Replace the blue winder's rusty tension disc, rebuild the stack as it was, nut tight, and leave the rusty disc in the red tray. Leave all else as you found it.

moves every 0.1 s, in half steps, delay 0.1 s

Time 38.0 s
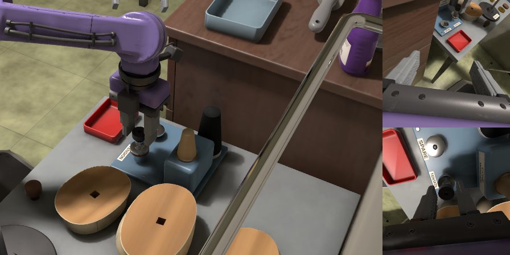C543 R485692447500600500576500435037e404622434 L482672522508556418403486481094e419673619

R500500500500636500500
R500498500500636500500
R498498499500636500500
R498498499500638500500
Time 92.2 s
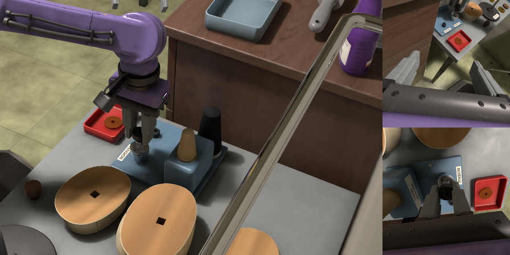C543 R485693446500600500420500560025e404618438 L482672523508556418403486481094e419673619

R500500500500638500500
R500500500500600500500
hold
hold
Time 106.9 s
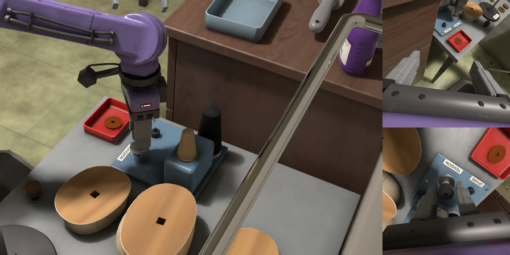C543 R485693447500600500452500588037e404618438 L482672523508556418403486481094e419673619

R498500499500366500500
R500500500500364500500
R500500500500364500500e501504498
R500500500500364500500
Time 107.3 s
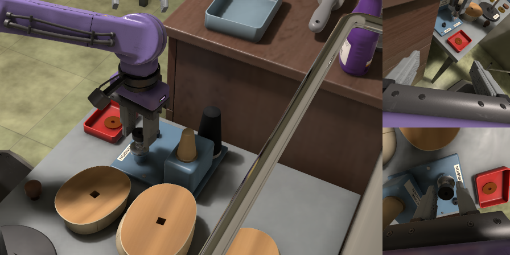C543 R485693446500600500408500539037e404619437 L482672522508556418403486481094e419673619

R500500500500362500500
R500500500500362500500
R500500500500362500500
R500500500500362500500
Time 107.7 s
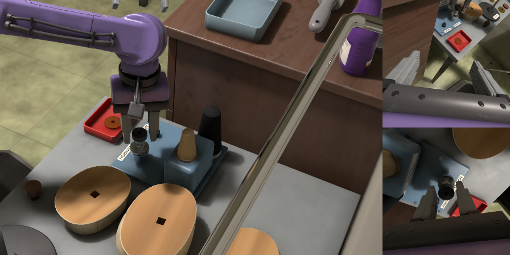C543 R485693447500600500407500464037e404620436 L482672522508556418403486481094e419673619

R500500500500362500500
R500500500501362498500
R500500500501362498500
R500498500500362500500
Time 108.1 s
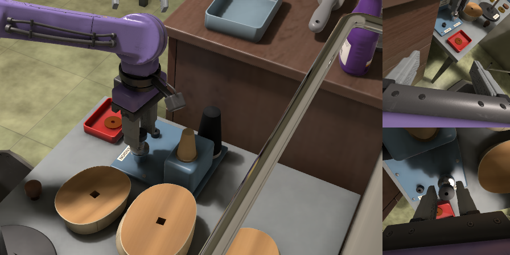C543 R485693447500600500468500405037e404621435 L482672522508556418403486481094e419673619

R500500500500364500500e500502500
R500498500500364500500
R500500500500364500500
R498500499500362500500
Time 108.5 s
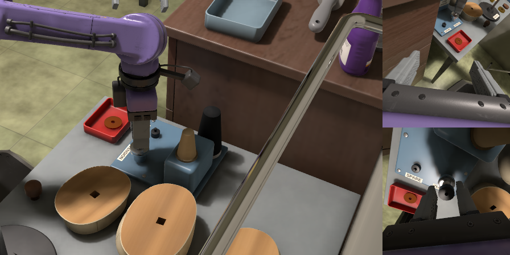C543 R485693447500600500534500406037e404622435 L482672523508556418403486481094e419673619

R498500499500362500500
R498500499500362500500
R500500500500362500500
R500500500500362500500
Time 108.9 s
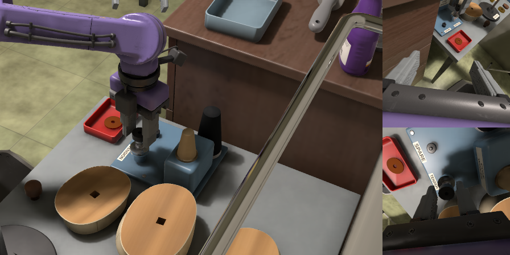C543 R485693447500600500594500467037e404622433 L482672522508556418403486481094e419673619

R500500500500370500500
R500500500500406500500
R500500500500448500500
hold
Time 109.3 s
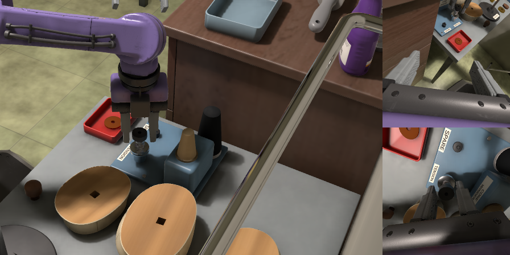C543 R485693447500600500599500516037e404623433 L482672522508556418403486481094e419673619

hold
hold
hold
R500500500500506500463
R500500500500518500500
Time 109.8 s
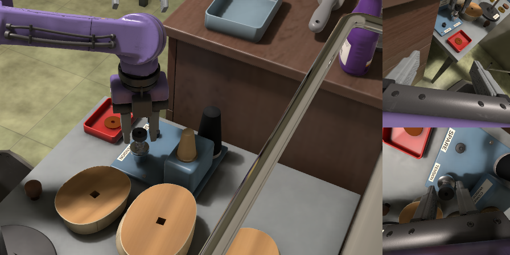C543 R485693447500600500599500517035e404623433 L482672522508556418403486481094e419673619

R500500500502554501500e501494507
R500500500500592500500
R500500500500622500500
R500500500500634500500
